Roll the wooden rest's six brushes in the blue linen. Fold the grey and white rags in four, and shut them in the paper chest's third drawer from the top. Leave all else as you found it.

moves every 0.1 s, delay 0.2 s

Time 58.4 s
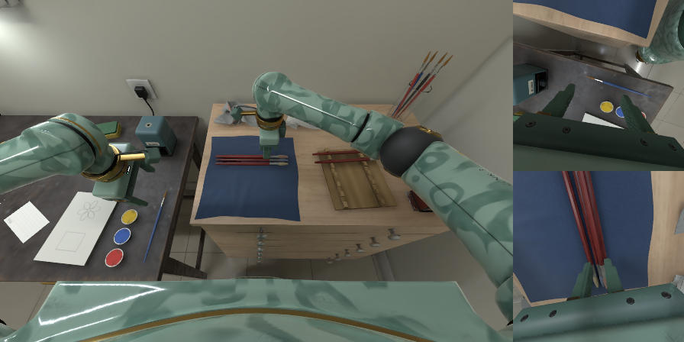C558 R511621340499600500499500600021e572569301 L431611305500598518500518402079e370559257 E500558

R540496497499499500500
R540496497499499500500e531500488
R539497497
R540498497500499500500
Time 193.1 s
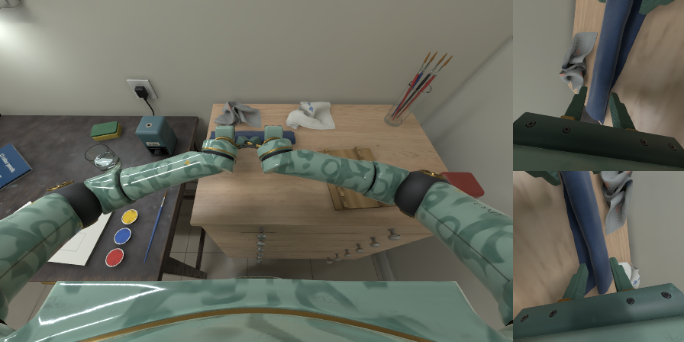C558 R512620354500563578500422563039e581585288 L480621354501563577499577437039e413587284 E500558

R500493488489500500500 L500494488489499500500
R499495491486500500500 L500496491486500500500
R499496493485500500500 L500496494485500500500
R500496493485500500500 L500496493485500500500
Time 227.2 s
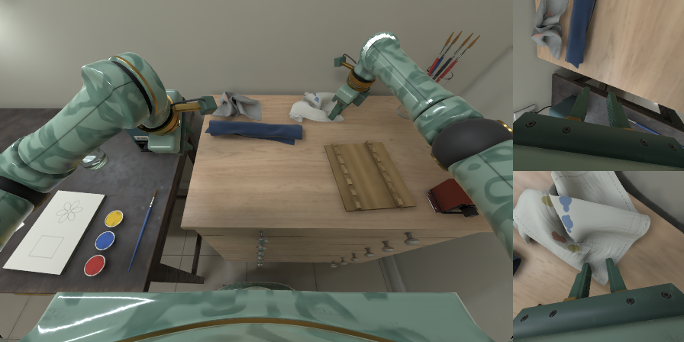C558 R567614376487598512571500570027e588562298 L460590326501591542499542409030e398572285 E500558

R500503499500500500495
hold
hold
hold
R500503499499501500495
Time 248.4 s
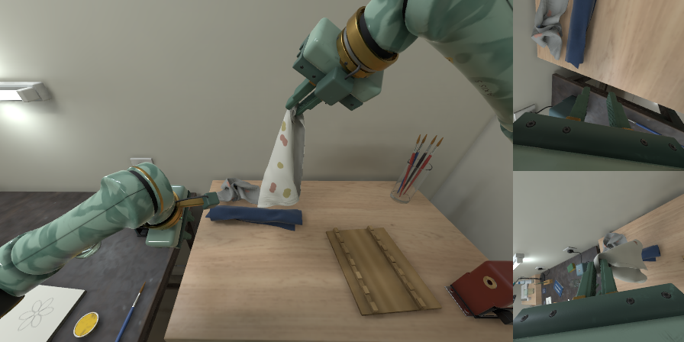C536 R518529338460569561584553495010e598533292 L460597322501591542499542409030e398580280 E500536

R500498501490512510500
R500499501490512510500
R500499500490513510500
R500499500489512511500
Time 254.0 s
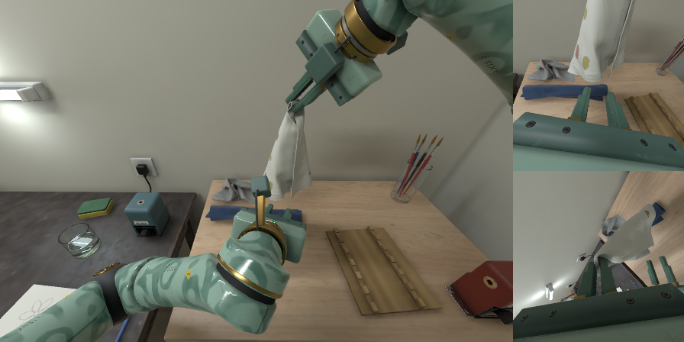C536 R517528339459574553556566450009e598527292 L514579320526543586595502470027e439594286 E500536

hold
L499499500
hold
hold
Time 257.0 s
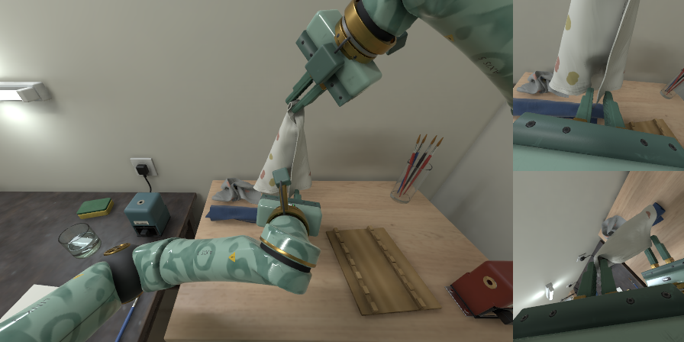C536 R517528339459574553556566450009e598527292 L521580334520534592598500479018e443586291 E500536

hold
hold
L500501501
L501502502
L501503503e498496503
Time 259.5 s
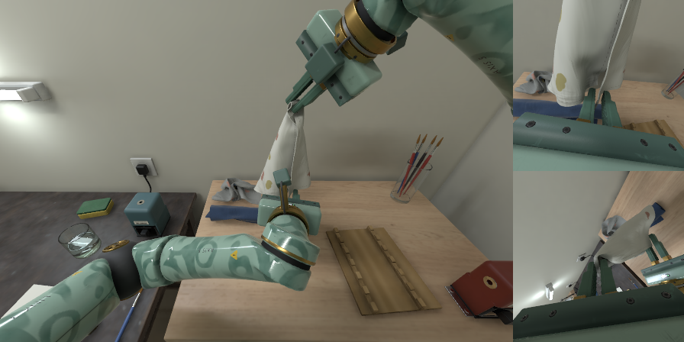C536 R517528339459574553556566450009e598527292 L521581336520534592598500479012e442585292 E500536

hold
hold
hold
hold
hold
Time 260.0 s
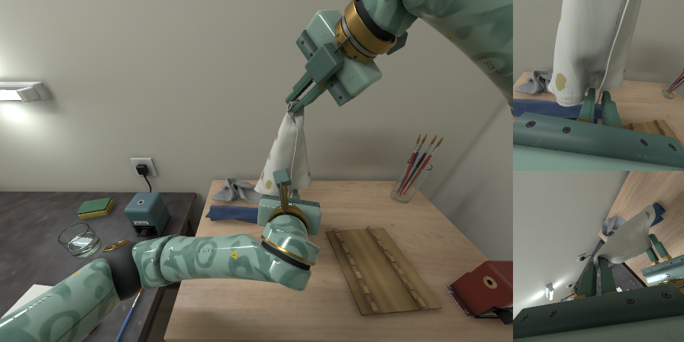C536 R517528339459574553556566450009e598527292 L521581336520534592598500479012e442585292 E500536

hold
hold
hold
hold
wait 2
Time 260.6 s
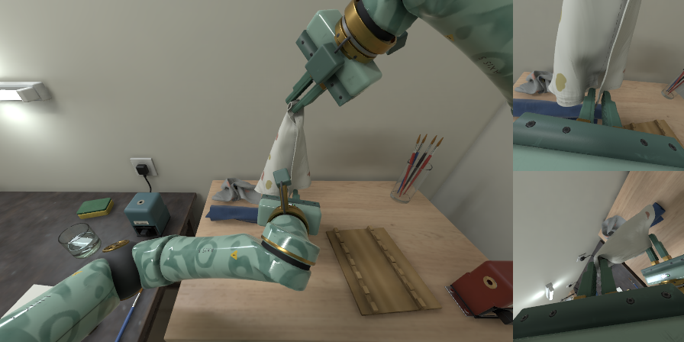C536 R517528339459574553556566450009e598527292 L521581336520534592598500479012e442585292 E500536

hold
hold
hold
hold
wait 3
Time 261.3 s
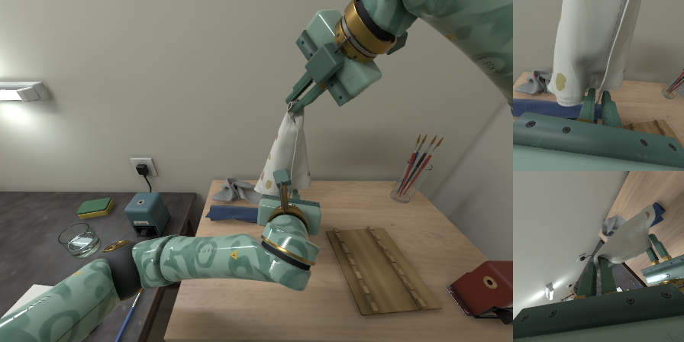C536 R517528339459574553556566450009e598527292 L521581336520534592598500479012e442585292 E500536

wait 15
L500500499500500500496
hold
L500499499500500500497
hold
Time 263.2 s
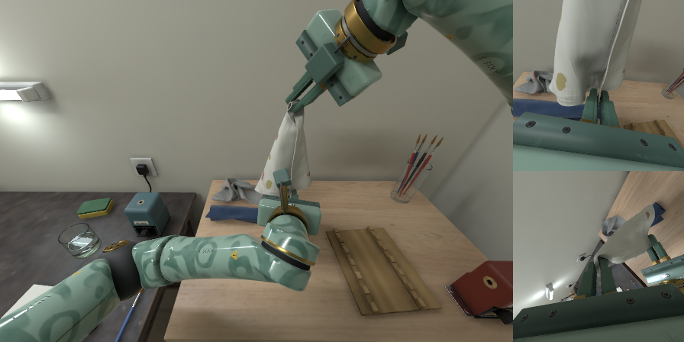C536 R517528339459574553556566450009e598527292 L521581336520534592598500479007e442585292 E500536

L500499500500500500506
L500500500
hold
hold
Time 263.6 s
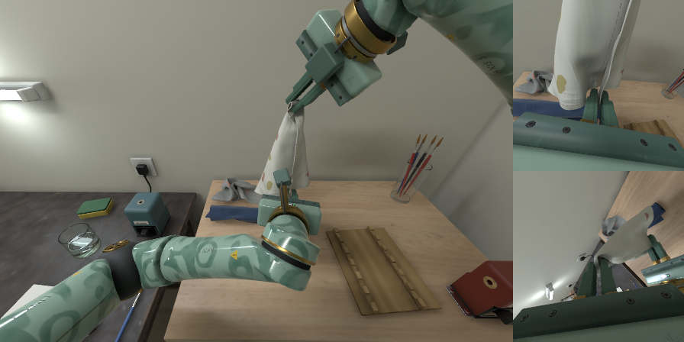C536 R517528339459574553556566450009e598527292 L521581336520534592598500479006e442585292 E500536

L500499499500500500497
hold
hold
hold
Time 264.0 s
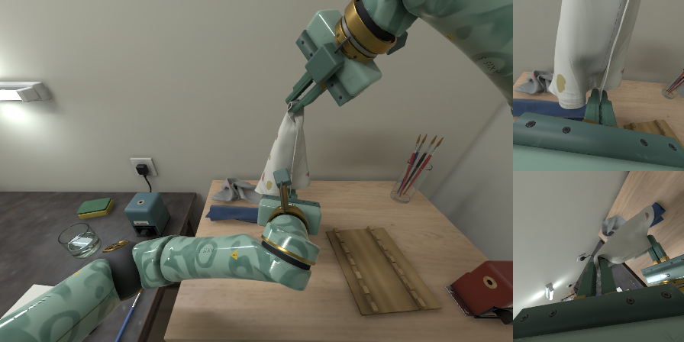C536 R517528339459574553556566450009e598527292 L521581336520534592598500479002e442585292 E500536

hold
hold
hold
hold
hold
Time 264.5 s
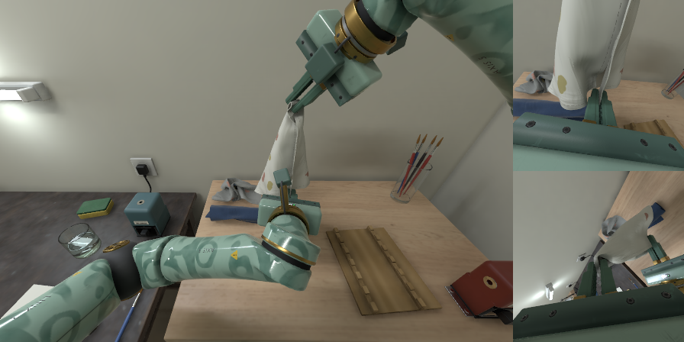C536 R517528339459574553556566450009e598527292 L521581336520534592598500479002e442585292 E500536

R502499498501495496500 L495497499499503504500
R504499497503489492500 L489495498498505507500
R504498496503486491500 L486494497497506508500
R504499497503486491500 L487494497496506508500
R505499497503486491500 L488493498496506509500e486489505
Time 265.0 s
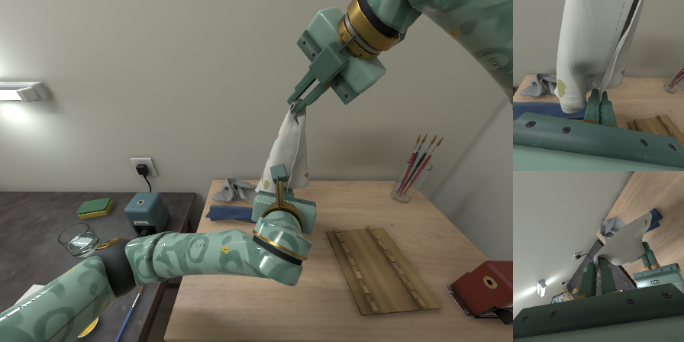C536 R518528338459576551565563458009e598527291 L518580335522537590596506474002e440584292 E500536

R505499497503486490500 L488494498497506509500e486488505
R505498496503487490500 L487494497497506508500
R504498496503487491500 L487494497497506508500
R504499497503486491500 L487494497497506509500
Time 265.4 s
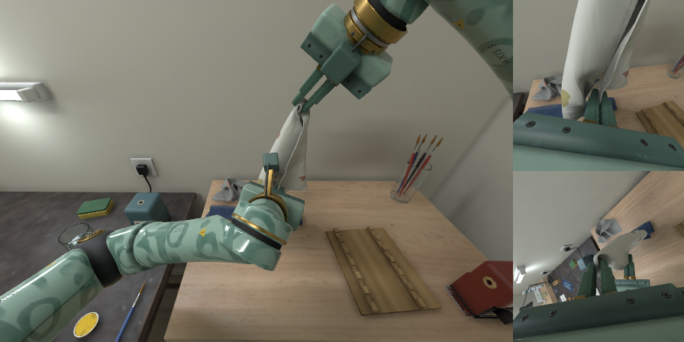C536 R521528337460580545582553477009e598527292 L512577334525545585592517464002e432579294 E500536

R505500497503486491500 L487494497496506509500
R505501497503487491500 L487494498496506508500
R504501496503487490500e497502502 L488494498497506508500
R504501496503486490500 L488494497497506509500
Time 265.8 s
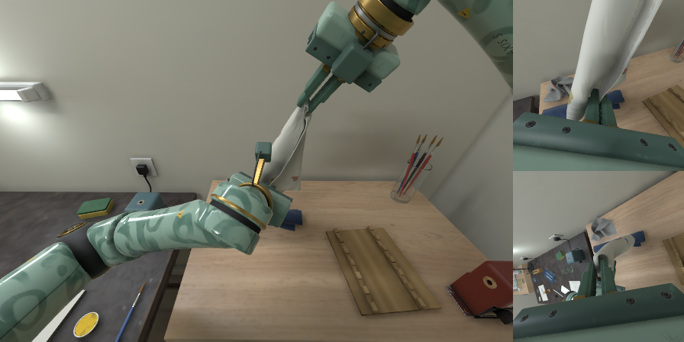C536 R523528336462583541590544494010e597526292 L508575333527552581586525456002e428577295 E500536

R504501497503486491500 L487494497497506509500
R505501497503487491500 L487494498497506508500
R505501497503487490500 L487494498496506508500
R504502496503486490500 L488494497496506509500
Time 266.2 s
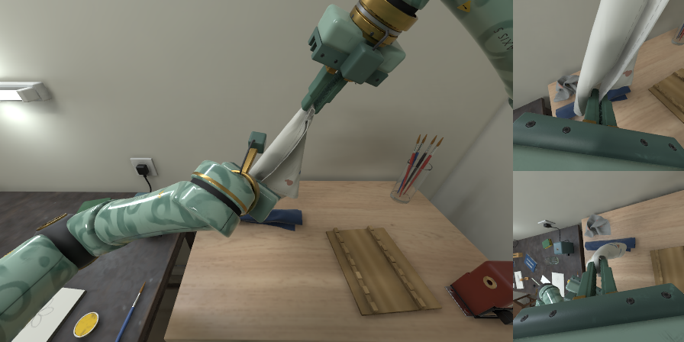C536 R524529335466586538594531514010e596526292 L502573332527558576578533447002e424572296 E500536

R503504496503486491500 L489493497497506509500
R503506496503487491500 L489494497497506508500
R503506496503487491500 L489494498497506508500
R503506496503486491504 L488493498497506509500
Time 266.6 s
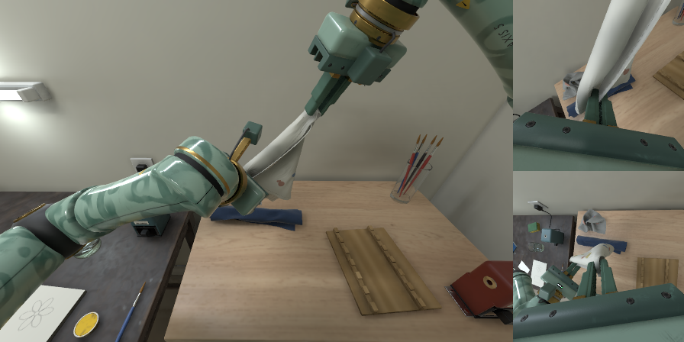C536 R526530334470589535592517534010e595526293 L498570331526565571569539439002e419566297 E500536

R503506497503486490500 L489493498496506509500
R504506497503487491500 L489493498496506508500
R503506496503487491500 L488494498497506508500
R502507496503486491500 L489494497497506509500
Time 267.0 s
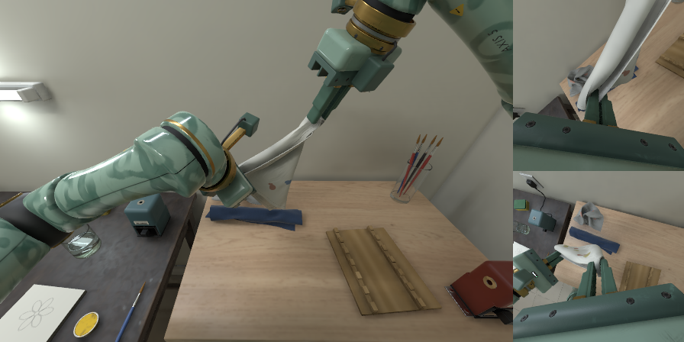C536 R527533332476591534585503552010e595526293 L493568331524572565558544431002e415560298 E500536

R501509496503486490500 L490493497497506509500
R501510496503487490500 L491493498496506508500
R501510496503487491500e501498499 L491493498496506508500
R501510496503486491500e505497497 L491493498497506509500
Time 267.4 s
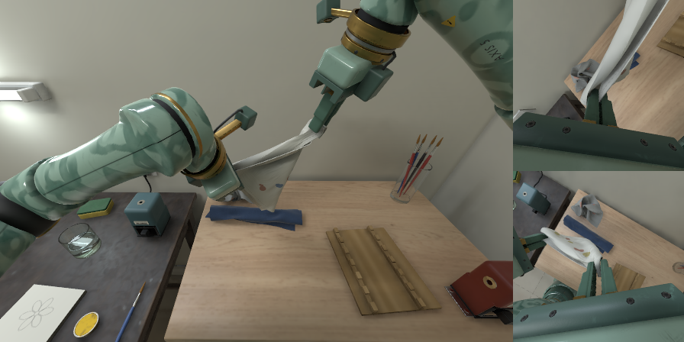C536 R528537331482592534572489568010e594527293 L488565330520577560546547424002e413554298 E500536

R502510496503486491500 L491494497497506509500
R501510496503487491500 L491494498497506509500
R500509497503487491500 L491493498497506508500
R499510496503486490500e500500500 L492493498497506508500
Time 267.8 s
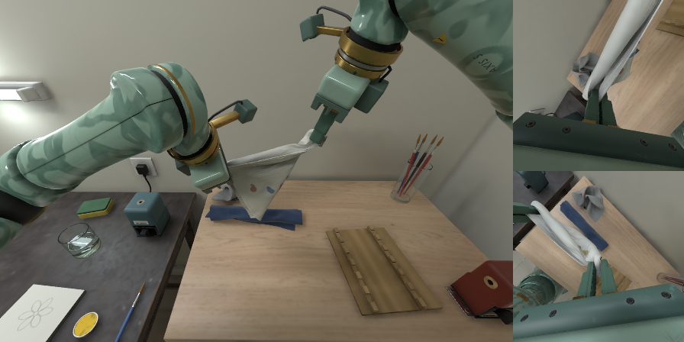C536 R529541330487593535556477580010e595527293 L485562329515582554533548418002e411548298 E500536

R499512496503486490500 L493493498496506508500
R498512496503487491500 L494493497496506509500
R497513496503487491500e497503502 L494494498497506509500
R498512496503486491500 L494494498497506508500
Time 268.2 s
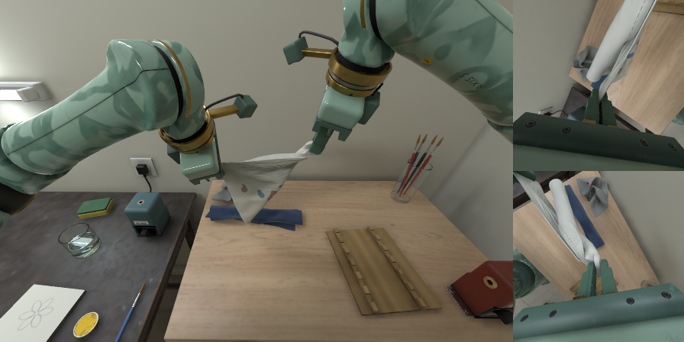C536 R528546328493593537535467588010e595528293 L481560329510587549520546414002e410543297 E500536

R498512496503486491500e499503501 L494493498497506508500
R498512496503487491500 L494493497497506509500
R498511496502488491500 L495493498497506508500
R499507497501492495500 L496496498498503505500
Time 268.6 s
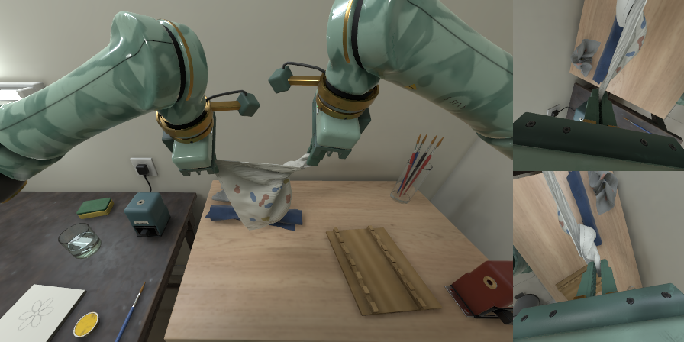C536 R527551327498591540512460591010e594530294 L479557328503590544506544410002e411537297 E500536

R499502499501497498500
hold
R500499499
hold
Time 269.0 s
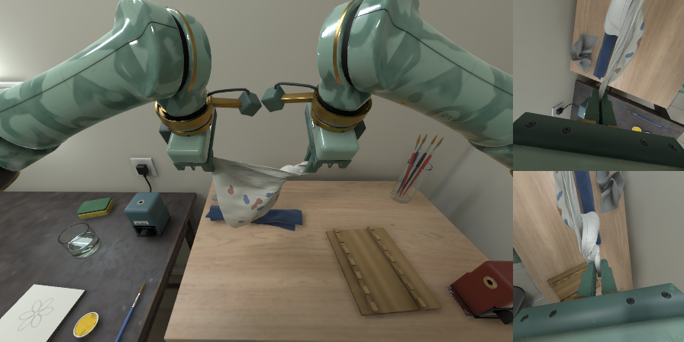C536 R527554326500591542501458591010e593532295 L478556328500591542500542409002e411533297 E500536

hold
hold
hold
L500499500500501500500
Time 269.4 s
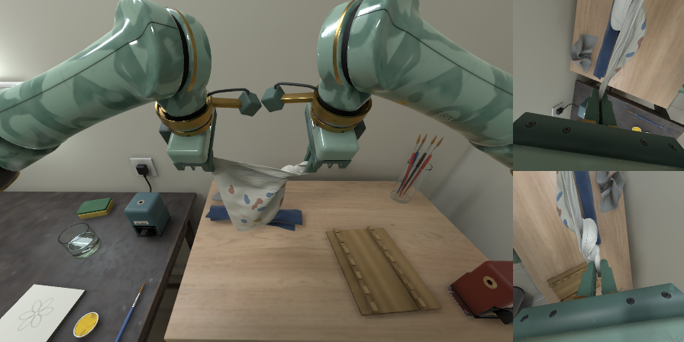C536 R527554326500591542501458591010e593531295 L478556328500591542500542409002e411533297 E500536

hold
hold
hold
hold
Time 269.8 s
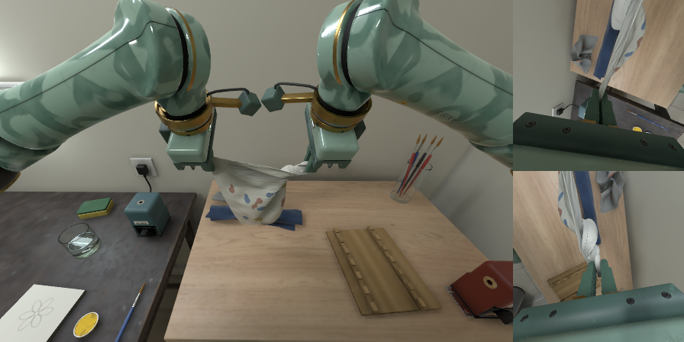C536 R527554326500591542501458591010e593531295 L478556328500591542499542409002e411533297 E500536

hold
hold
hold
hold
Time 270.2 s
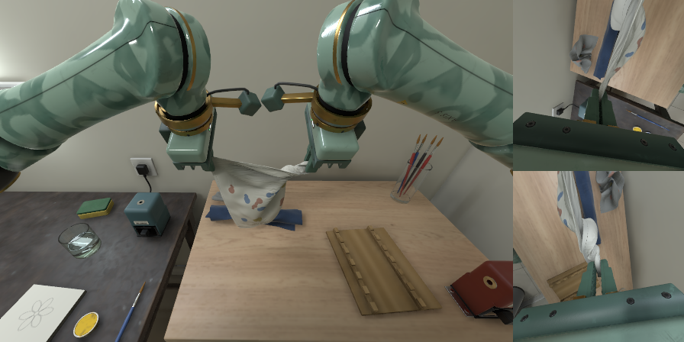C536 R527554326500591542501458591010e593531295 L478556328500591542499542409002e411533297 E500536

hold
hold
hold
hold
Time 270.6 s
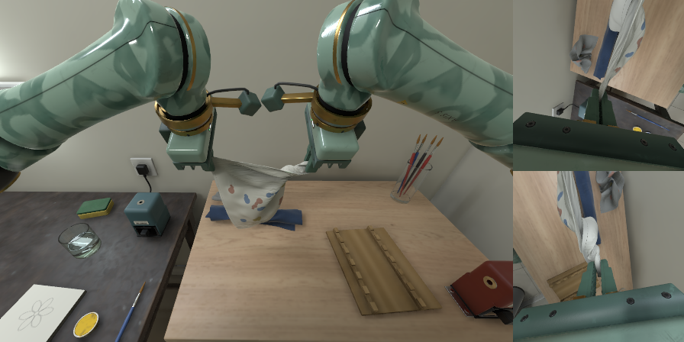C536 R527554326500591542501458591010e593531295 L478556328500591542499542409002e411533297 E500536

hold
R503507500505500500500 L509487503506500500500
R506514500510500500500 L519475507513500500500
R508518499512500500500 L524469509516500500500
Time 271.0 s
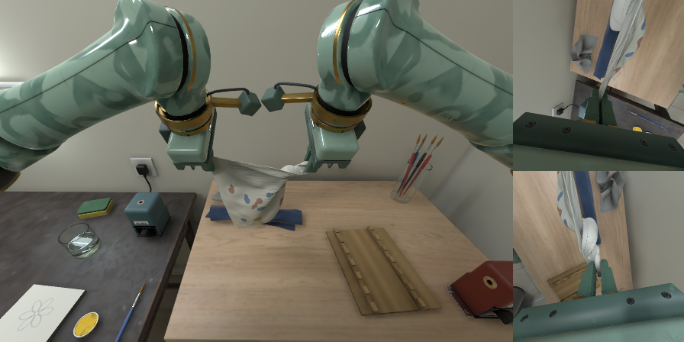C536 R527554326500590543501457590010e593531295 L478556328500590543499543410002e411533297 E500536

R507517499512500500500 L524469509516500500500
R499517500511500499500 L523471509515500500500
R492518500511500499500e495522503 L523474509515500500500e520484502
R488518499512500500500 L523475510515500500500e520485500
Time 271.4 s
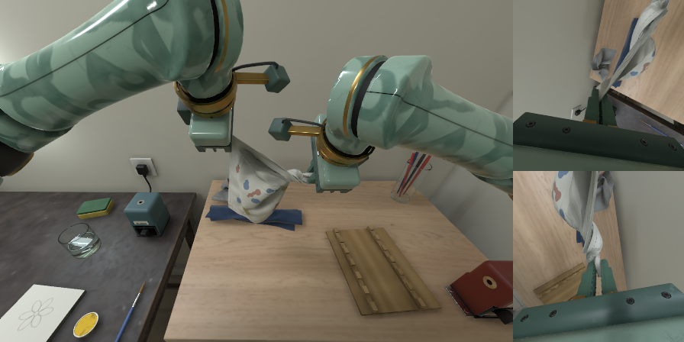C536 R529561327500582558501442582010e597539294 L487543332500579562499562421002e419526298 E500536

R489516499512500500510 L522476509514500499500e520491501
R493510499 L515484504509501499500
R497503499503499500503 L505493501
hold
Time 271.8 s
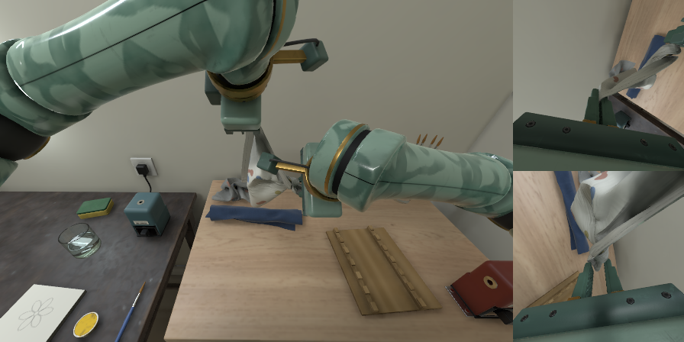C536 R525568326501572570501430572020e594548295 L497533336500565576500576435002e428521299 E500536

R500499500500500500512
hold
R501500499499501501500
R506500497498502507500
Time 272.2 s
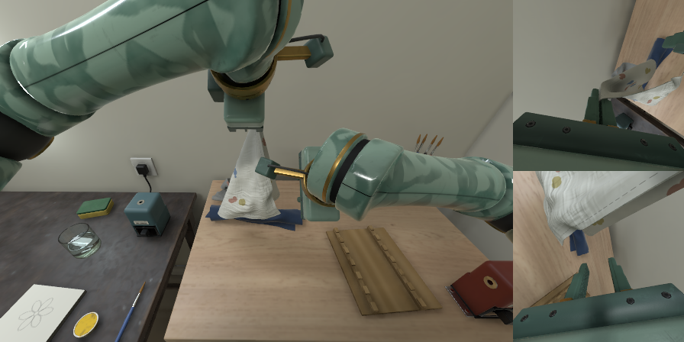C536 R525568327500571571500429571035e594549295 L497533336500564577500577436002e429521299 E500536

R511501496497504513500
R514502495496505516500
R514502495495505517500
R514501495495505517500e524523480
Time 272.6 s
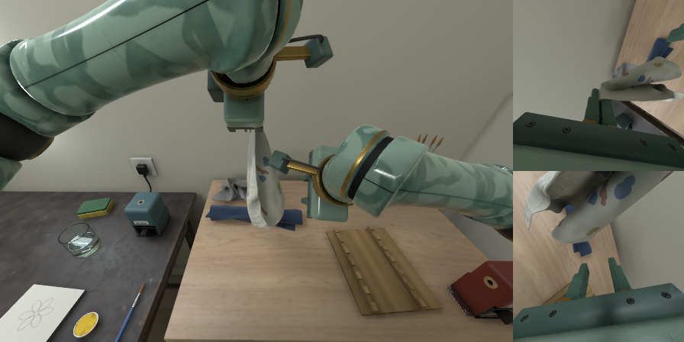C536 R528569326494573568512433573035e598552293 L497533336501564577500577436002e429521299 E500536

R514501495495505517500e523522478
R514502495495505517500
R514502496496505517500
R514501496496505517500
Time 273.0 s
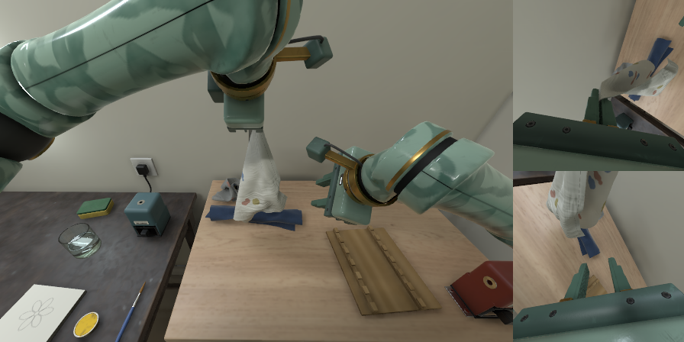C536 R534570324480574564533444576035e608561285 L497533336501564577500577436002e429521299 E500536

R514501495495505517500
R514501495495505517500
R514501495495505517500
R514500496495505517500
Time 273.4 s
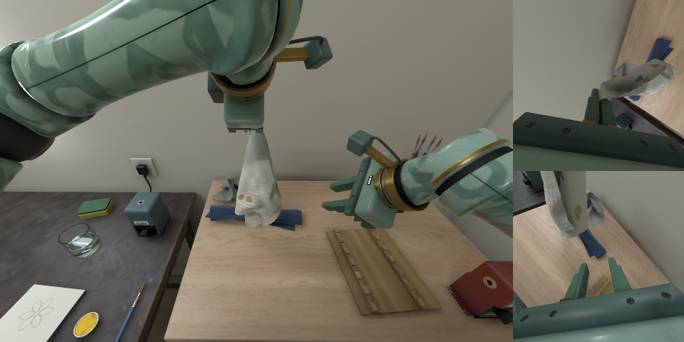C536 R540571322466572561551460576035e618567274 L497533336501564577500577436002e429521299 E500536

R514500496495504517500e518507466
R514500496496505517500e516506465
R514500496496505517500
R514500496495505516500
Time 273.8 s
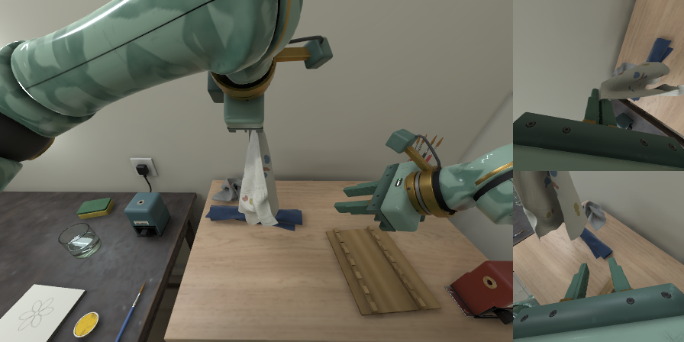C536 R546571320453566558563479575035e626570260 L497533336501564577500577436002e429521299 E500536

R514500496495504515500
R509499497498503510500
R503499499
hold
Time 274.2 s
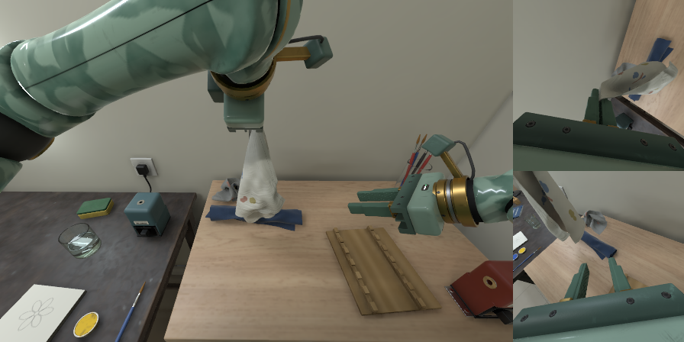C536 R552571319443558558571499571035e632569245 L497533336501564577500577436002e429521299 E500536

R499500500
hold
hold
hold
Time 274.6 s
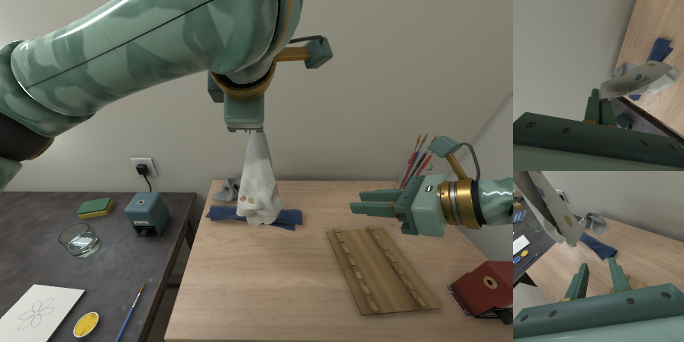C536 R552571319442557558571500570035e633569243 L497533336501564576500576436002e429521299 E500536

R499500499
hold
hold
hold
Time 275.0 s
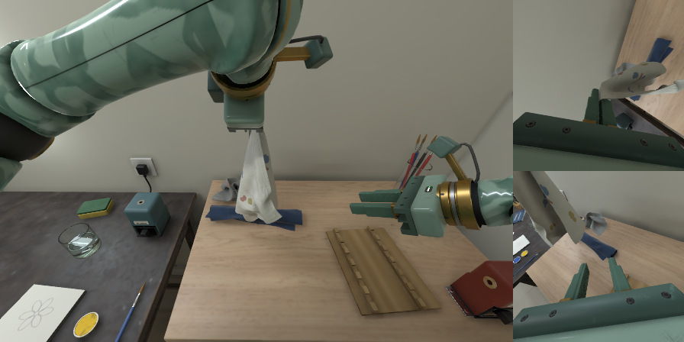C536 R552571319442557558571500570035e633569243 L497533336501564577500577436002e429521299 E500536

hold
hold
hold
hold
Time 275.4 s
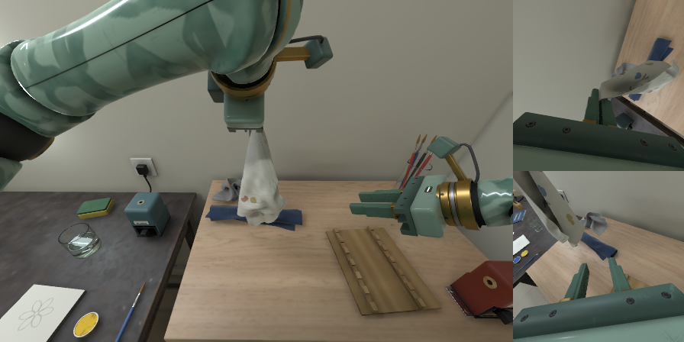C536 R552571319442557558571500570035e633569243 L497533336501564577500577436002e429521299 E500536

hold
hold
hold
hold
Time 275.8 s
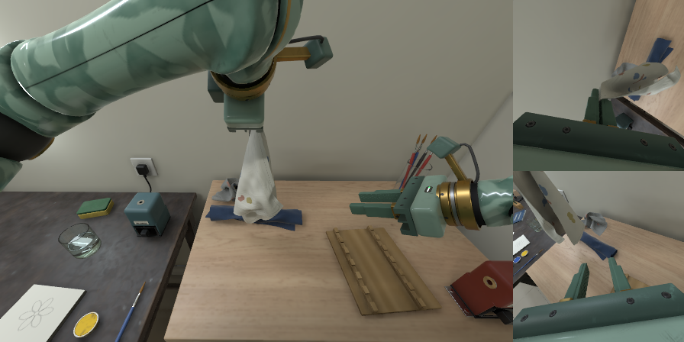C536 R552571319442557558571500570035e633569243 L497533336501564577500577436002e429521299 E500536

hold
hold
hold
hold
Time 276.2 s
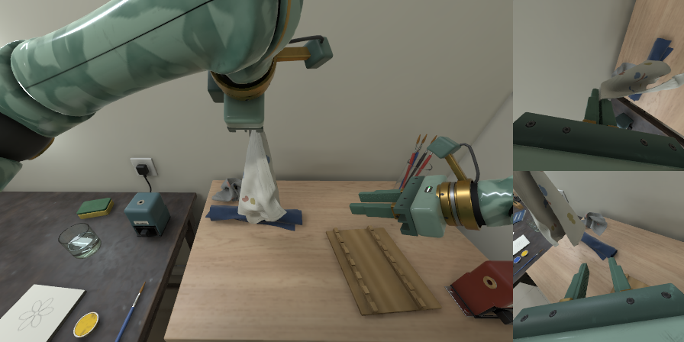C536 R552571319442557558571500570035e633569243 L497533336501564577500577436002e429521299 E500536

hold
hold
hold
hold
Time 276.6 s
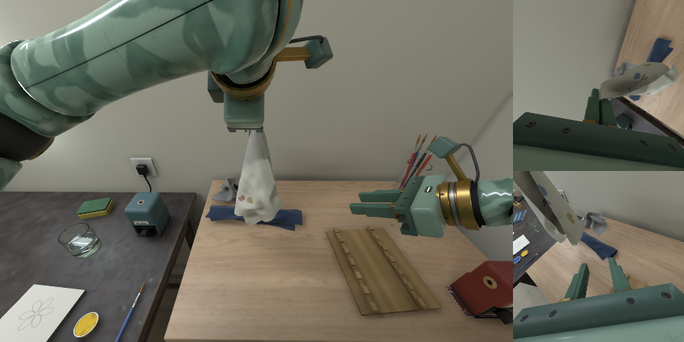C536 R552571319442557558571500570035e633569243 L497533336501564577500577436002e429521299 E500536

hold
hold
hold
hold
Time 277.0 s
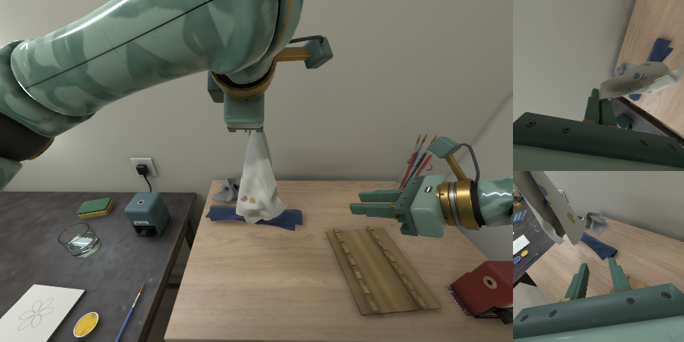C536 R552571319442557558571500570035e633569243 L497533336501564577500577436002e429521299 E500536

hold
hold
hold
hold
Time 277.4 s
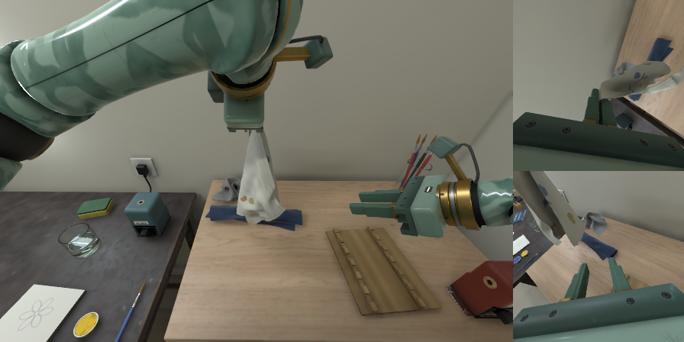C536 R552571319442557558571500570035e633569243 L497533336501564577500577436002e429521299 E500536

hold
hold
hold
hold
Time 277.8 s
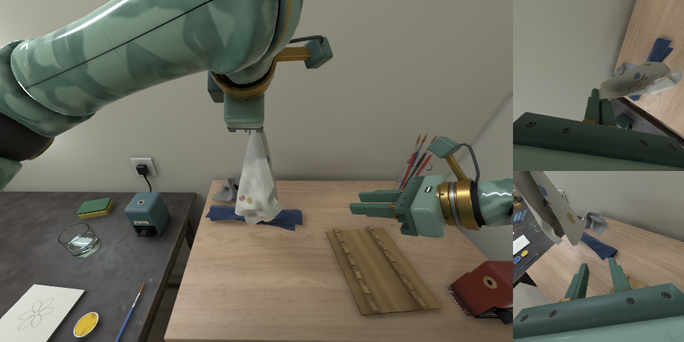C536 R552571319442557558571500570035e633569243 L497533336501564577500577436002e429521299 E500536

hold
hold
hold
hold
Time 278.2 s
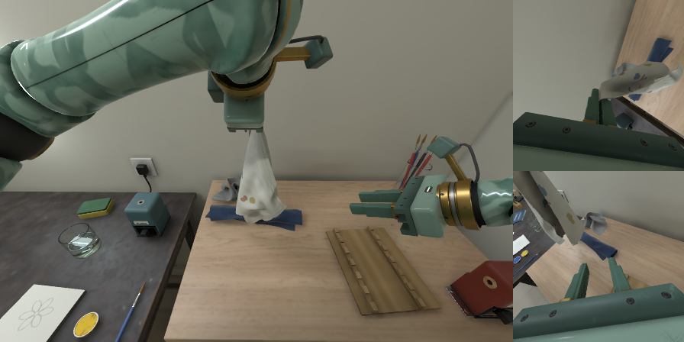C536 R552571319442557558571500570035e633569243 L497533336501564577500577436002e429521299 E500536

hold
hold
hold
hold
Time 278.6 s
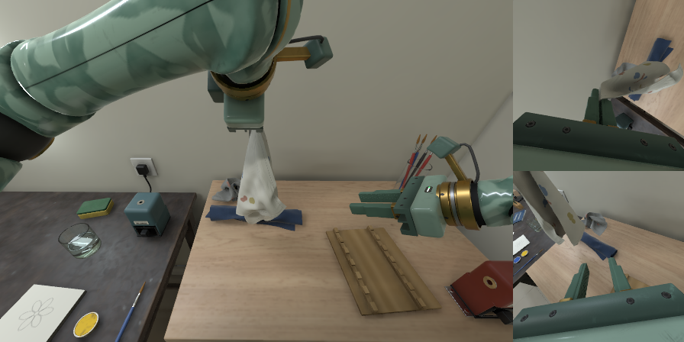C536 R552571319442557558571500570035e633569243 L497533336501564577500577436002e429521299 E500536

hold
hold
hold
hold
hold
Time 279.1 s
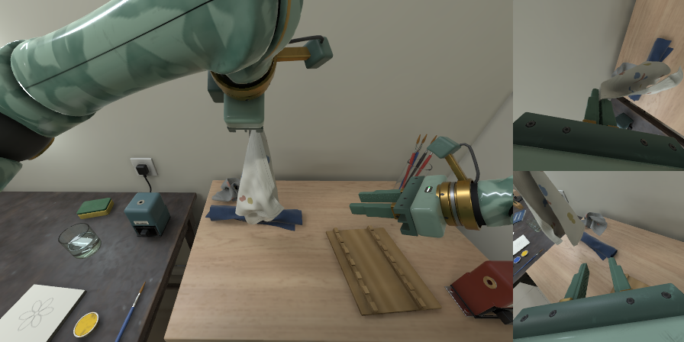C536 R552571319442557558571500570035e633569243 L497533336501564577500577436002e429521299 E500536

hold
hold
hold
hold
